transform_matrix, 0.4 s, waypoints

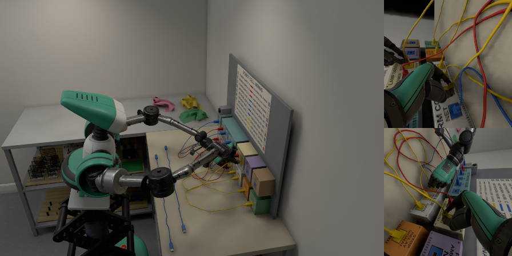R 717 -92 169, 69 0 -73, 0 100 0, 2, tips 15 34 124, 16 58 125, 7 45 63, -10 43 56, -22 42 51. L 717 43 42, 70 0 -71, 0 100 0, 3, tips 15 -34 124, 16 -58 125, 6 -45 64, -10 -42 57, -22 -41 52. Base. Camera 239 -1343 1091, 17 86 -48, 98 -20 -1
right matrix: -0.725 -0.005 0.688 0.717 -0.004 1.000 0.002 -0.092 -0.688 -0.001 -0.725 0.169; gripper: 0.002; thumb: 0.015 0.034 0.124; index: 0.016 0.058 0.125; middle: 0.007 0.045 0.063; ring: -0.010 0.043 0.056; little: -0.022 0.042 0.051
left matrix: -0.713 -0.002 0.701 0.717 0.002 1.000 0.004 0.043 -0.701 0.004 -0.713 0.042; gripper: 0.003; thumb: 0.015 -0.034 0.124; index: 0.016 -0.058 0.125; middle: 0.006 -0.045 0.064; ring: -0.010 -0.042 0.057; little: -0.022 -0.041 0.052
base: 0.000 0.000 0.000

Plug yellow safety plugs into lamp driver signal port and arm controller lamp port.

right matrix: -0.726 0.004 0.688 0.722 0.002 1.000 -0.004 -0.093 -0.688 -0.002 -0.726 0.167; gripper: 0.000; thumb: 0.020 0.067 0.108; index: 0.023 0.025 0.107; middle: 0.007 0.045 0.064; ring: -0.010 0.044 0.056; little: -0.021 0.042 0.051
left matrix: -0.713 0.006 0.701 0.722 0.007 1.000 -0.002 0.043 -0.701 0.004 -0.713 0.042; gripper: 0.000; thumb: 0.018 -0.062 0.112; index: 0.021 -0.031 0.112; middle: 0.006 -0.045 0.063; ring: -0.011 -0.043 0.056; little: -0.021 -0.042 0.052
